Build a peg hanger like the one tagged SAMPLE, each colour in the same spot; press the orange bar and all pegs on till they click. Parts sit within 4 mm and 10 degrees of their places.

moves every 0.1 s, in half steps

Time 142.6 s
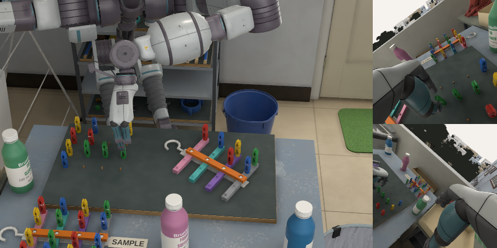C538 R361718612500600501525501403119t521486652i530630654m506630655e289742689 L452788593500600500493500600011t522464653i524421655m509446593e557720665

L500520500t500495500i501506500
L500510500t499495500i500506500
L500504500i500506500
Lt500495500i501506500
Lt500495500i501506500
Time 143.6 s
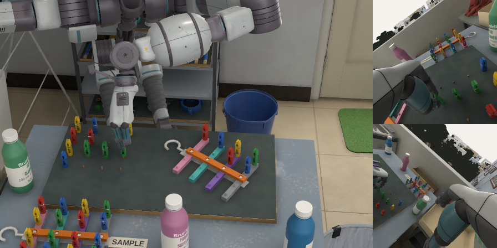C538 R361718611500600501525501403119t521486652i530630654m506630655e289742689 L452787593500600500493500600000t521457653i524430655m509447589e557720665

L554466501499510501500m500500496e552490536
L589470500497516500500m500500496e578504552
L613480499497522500500m500500496e599518568
L623490498499524501500e602524577
L626494498499524501500m500500496e596532579
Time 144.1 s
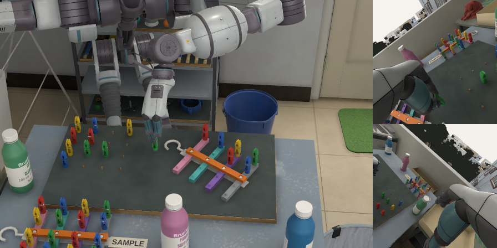C538 R362718612500600500525500403119t521486652i530630654m506630655e289742689 L479781592500600498511502599000t521456653i525430655m509446584e578722680

L624498499499524501500e591536582
L624500499499524501500m500500497e579534582
L622502499497524500500m500499498e567536575
L613506499499522499500e558538569
L595504497500518500500e540526553
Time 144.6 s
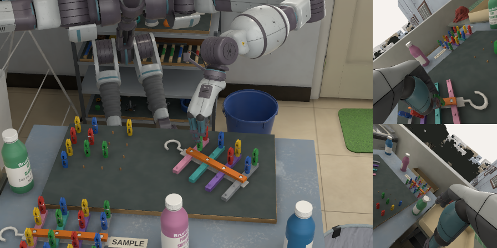C538 R362718612500600500525500403119t521486652i530630654m506630655e289741689 L511782591500600496533504594000t521456653i525430655m509445580e599731700

L571510498500514500500t503484495m500499499e529520541
L542508498500508500500
L517504500
hold
hold
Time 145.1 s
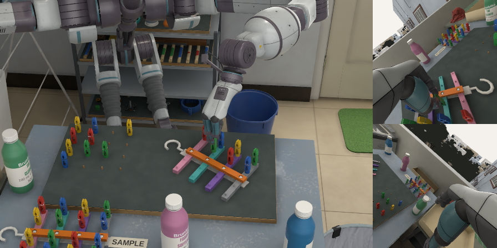C538 R361718612500600501525501403119t521486652i530630654m506630655e290742688 L519783591499600496538504593000t521457653i525430655m509444579e603735706

hold
L503504500497502503500
L504506501496502507500
L506506503496502510500
L504504501494504508500
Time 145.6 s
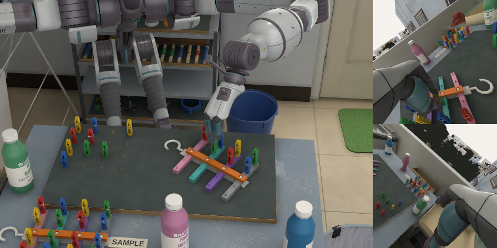C538 R362718612500600501525501403119t521486652i530630654m506630655e290742688 L520784591494600493539509592000t521457653i525430655m509444579e605737709

L503504500
L500506500
L499514501
L500522500
L500520500
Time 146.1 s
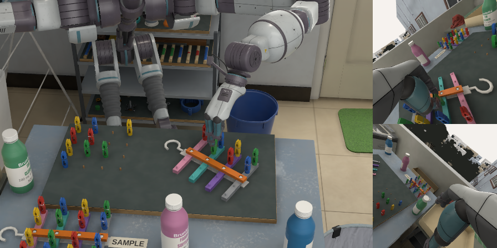C538 R361718612500600500525500403119t521486652i530630654m506630655e290742688 L520785591493599491540511591000t521456653i525430655m509444579e606739710

hold
hold
hold
L501506499
L501494499
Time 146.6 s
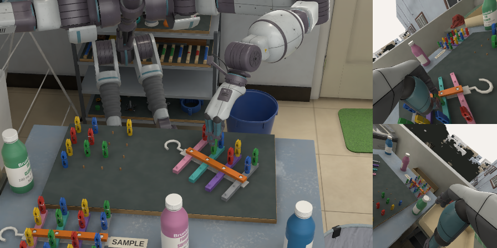C538 R361718612500600500525501403119t521486652i530630654m506630655e290742688 L520785591493599492540510591000t521456653i525430655m509444579e606739710

L501492499
hold
hold
hold
L500502500501504501500
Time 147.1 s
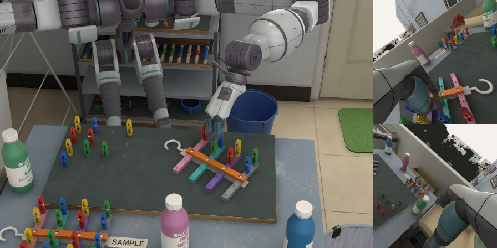C538 R361718612500600500525501403119t521486652i530630654m506630655e290742688 L520784591493599492540510591000t521456653i525430655m509444579e606739710

L500506500500508503500
L501516499e500504500
L500520500500502500500
L500514500
L500506500
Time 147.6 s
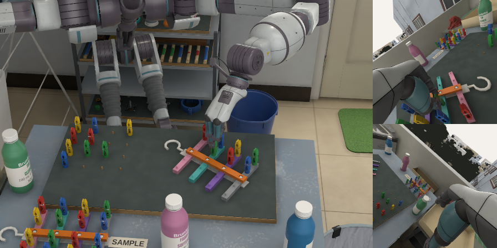C538 R361718612500600500525500403119t521486652i530630654m506630655e290742688 L520786591492599492543511590000t521456653i525430655m509444579e606740710

hold
hold
L501508499t505475491i505527488
L501512499t506467486i507534483
L504522499t506466485i507535482
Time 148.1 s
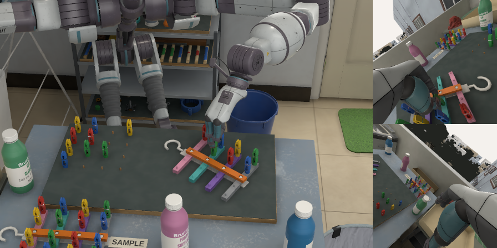C538 R361718612500600500525500403119t521486652i530630654m506630655e290742688 L520787591492599492543511590000t521456652i524431655m509444579e606740710

L504530499t506466485i507535482
L504532499
L503528497t505466485
L500514497
L499502499503502500500
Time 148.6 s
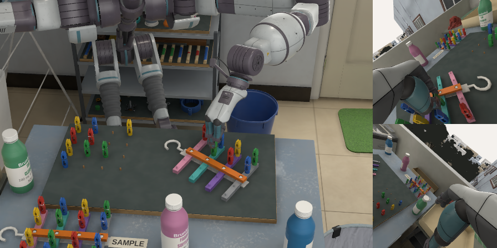C538 R361718612500600500525500403119t521486652i530630654m506630655e289742688 L520787591491599492543511590000t521455652i525430655m509444579e606741710

L503500497501510499500
L504498496500518500500e500502497
L503496497500514500500
L501494499500506500500
L501494499
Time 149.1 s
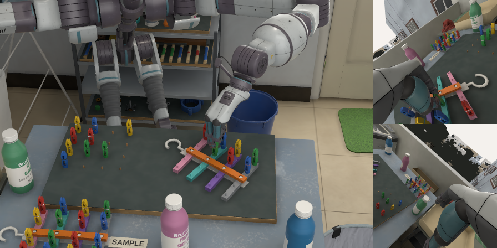C538 R362718612500600501525501403119t521486652i530630654m506630655e290742688 L520786591491599494552510585000t521455652i525430655m509444579e606741709

hold
hold
hold
L500494500
L500492500
hold
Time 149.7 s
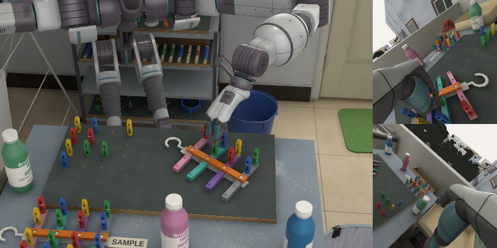C538 R362718612500600501525501403119t521486652i530630654m506630655e290742688 L521785591491599494552510585000t521455652i525430655m509444579e606741709

hold
hold
L499504501
L499508501
L501508501
hold
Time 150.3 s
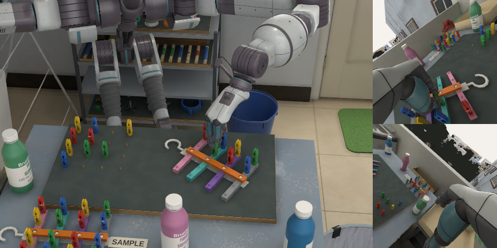C538 R361718612500600501525501403119t521486652i530630654m506630655e290742688 L520787591491599494552510585000t521455652i525430655m509444579e606741709

hold
hold
L500498500t505469487i506532485
L500496500t502485495i502515494
L500498500t500501500i501500500
L500502500i501500500
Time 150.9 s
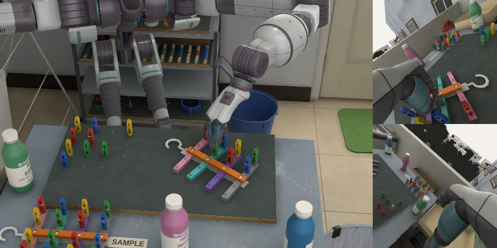C538 R362718612500600501525501403119t521486652i530630654m506630655e290742688 L520786591491599493552510585000t521456652i524429655m509444579e606741709

L500500500t500501500i501500500
L500494500i499500500
L500484500t500501499i499499499
L496474501t501505500i499494499m500500502
L470476512501492499500t501510500i499489499m500499505
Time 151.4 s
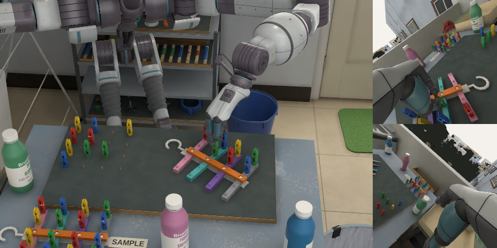C538 R362718612500600501525501403119t521486652i530630654m506630655e290742688 L520783591491599493552510585003t521459652i524427655m509444579e606741709

L440486525503484497500t501511501i498488500m500501505e487468487
L416494534503478497500t500506500m500501509e479456478
L400494541503474497500t500502500i499497500m500501505
L396496545504474496500m500499505
L397498544504474496500i500501500m500500503
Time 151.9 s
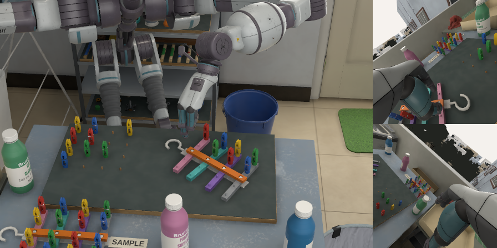C538 R361718612500600501525501403119t521486652i530630654m506630655e290742688 L498781601495600495533507594018t521468653i523415655m509445588e599731702

L397500544506472497500m500500503e447452443
L397500544506472497500m500500502e436448437
L396502545504472496500m500500502e429452432
L397504544504474496500e418454429
L402506539503474497500e415458432
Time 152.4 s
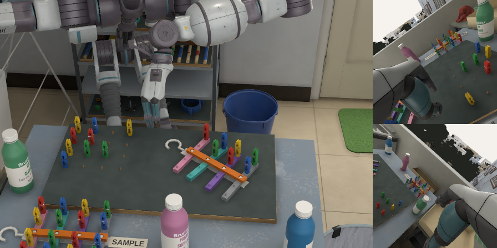C538 R361718612500600501525501403119t521486652i530630654m506630655e290742688 L471781613499600498508502600017t521468653i523416655m509445592e582718685

L412506535503476497500e415464438
L432510530503482497500e427474451
L452510522503488497500
L477506511
hold
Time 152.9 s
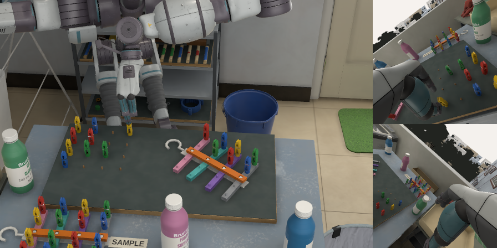C538 R361718612500600501525501403119t521486652i530630654m506630655e290742688 L455783620501600500492501600017t521468653i523416655m509445592e565712674

L500500500501500501500
L500500500
L500504500i500501500
L500516500t500497500i500505500
L500530500
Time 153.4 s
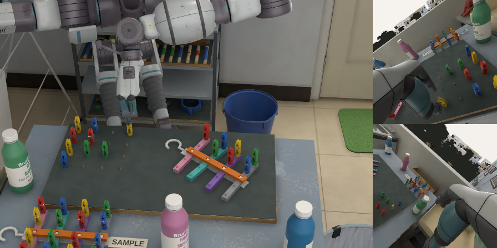C538 R361718612500600501525501403119t521486652i530630654m506630655e290742688 L455785620501600500492500600016t521468653i523417655m509445592e565713673

L500530500i501505500
L500522500t500497500i501505500
L500510500i501505500
Lt500497500i500505500
Lt500497500i500505500
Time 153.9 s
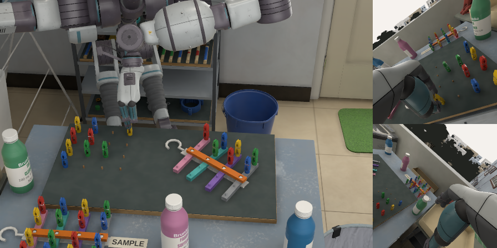C538 R362718612500600501525501403119t521486652i530630654m506630655e290742688 L455790620500600500492500600008t522464653i524425655m509445592e565716672

Li500505500
Lt500497500i501505500
Lt500497500i501505500
Lt500497500i501505500
L503500500t500498500i500503499
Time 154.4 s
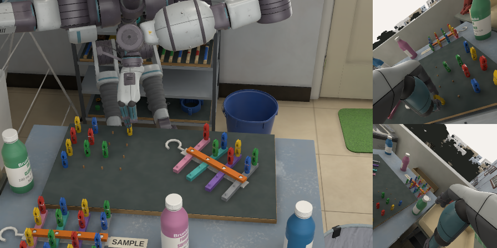C538 R362718612500600501525501403119t521486652i530630654m506630655e290742688 L455789620500600500492500600002t522461653i525431656m509445592e565716672

Lt500492498i501509497m500500498e500494503
Lt501485496i502514494m500501496
Lt502483495i503516494
Lt502482495i503517494m500500496
L500492500i503517494m500500496
